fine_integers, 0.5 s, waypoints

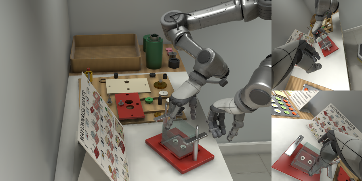R 605 -131 135, 6 0 -100, 100 -1 6, 74, tips 9 -10 133, 16 112 134, 6 47 81, -10 43 73. L 653 116 248, 0 0 -100, -6 100 0, 14, tips 16 -35 134, 25 -66 135, 6 -66 135, -11 -66 131. Base. Camera 1401 765 925, -49 -72 -49, -83 56 0
60485,-13108,13543,22000,21819,600,7361,874,-1015,13296,1650,11203,13411,622,4727,8106,-1045,4257,7286,65337,11625,24818,-870,31375,66,1408,1605,-3540,13422,2455,-6566,13524,634,-6572,13529,-1124,-6631,13137,0,0,0

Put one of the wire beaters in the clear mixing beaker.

60860,-14585,16475,22000,21819,601,5424,1116,287,13379,1653,9576,13519,618,4711,8008,-1072,4351,7115,65338,11626,24818,-870,31376,82,1420,1578,-3579,13433,2467,-6578,13502,632,-6554,13537,-1126,-6624,13139,-2,4,4
